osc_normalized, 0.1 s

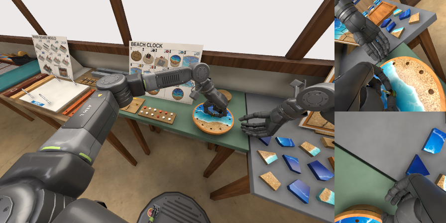R 538 -148 831, 6 83 -56, -4 -55 -83, 21, tips 15 29 124, 21 65 126, 4 65 126, -12 65 122, -27 67 109. L 539 -20 828, 0 0 -100, 4 100 0, 4, tips 18 -33 106, 19 -59 109, 7 -45 63, -10 -42 56, -22 -42 51. Base. Camera 160 31 1254, 59 29 -75, 37 -93 -7

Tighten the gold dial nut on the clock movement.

[0.000, 0.000, 0.000, 0.000, 0.000, 0.000, 0.55, 0.000, 0.000, 0.000, 0.000, 0.000, 0.000, 0.000, 0.000, 0.000, 0.000, 0.000, 0.000, 0.000, 0.000, 0.000, -0.002, -0.003, -0.001, 0.002, -0.002, -0.313, 1.00, 0.000, 0.000, 0.000, 0.000, 0.000, 0.000, 0.000, 0.000, 0.000, 0.000, 0.000, 0.000, 0.000, 0.000, 0.000, 0.000, 0.000, 0.000]
